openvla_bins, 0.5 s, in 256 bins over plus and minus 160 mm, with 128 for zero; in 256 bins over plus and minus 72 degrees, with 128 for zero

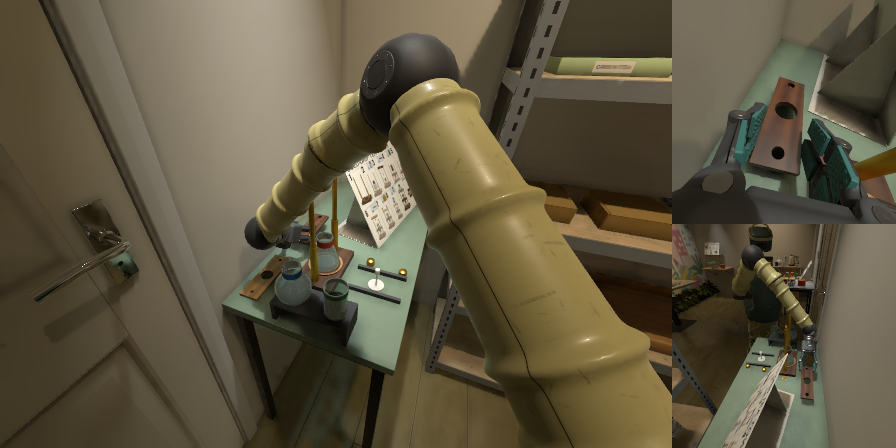R -111 22 897, 32 0 95, 93 20 -32, 57. Head -3 33. Camera 1274, 0 -84 -54

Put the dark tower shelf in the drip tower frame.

122 66 48 128 131 130 108 128 128
